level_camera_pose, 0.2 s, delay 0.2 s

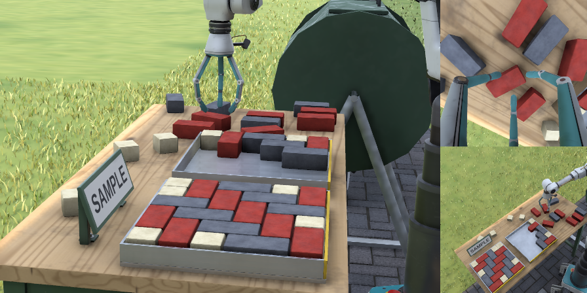R 4 452 1966, 0 100 0, -8 0 -100, 66, tips 0 -39 200, 34 20 200, -34 20 200. Base. Camera 518, 0 28 96, 100 -2 0
R501613742500600500492500400066t500500500i500500500m500500500 B500500500

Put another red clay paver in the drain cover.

R501617742500600500492500400067i500501500
